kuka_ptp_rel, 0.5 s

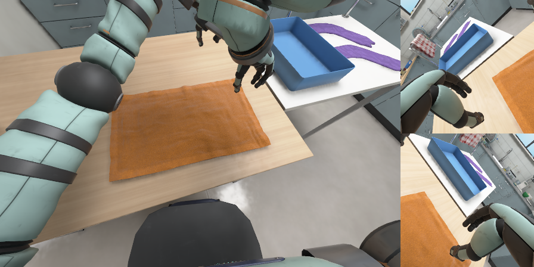R joints 144 56 -106 119 -120 125 -74, 470 -154 152, 0 0 -100, 37 -93 0, 40, tips 13 13 105, 18 65 105, 3 66 105. L joints 102 10 -19 48 91 -106 9, 657 -83 153, 0 0 -100, -36 93 0, 40, tips 13 -13 104, 17 -66 105, 3 -66 105. Torso joints 115. Base. Head -6 46. Camera 229 -9 393, 44 -7 -90, -9 -100 3

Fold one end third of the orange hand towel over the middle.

R: PTP_REL {A1 -1.31, A2 4.15, A3 0.07, A4 7.42, A5 -0.14, A6 0.64, A7 6.29}
R: GRIP(39.7)
L: PTP_REL {A1 -0.15, A2 -3.91, A3 -1.39, A4 -0.01, A5 -1.17, A6 1.89, A7 -0.65}
L: GRIP(39.9)
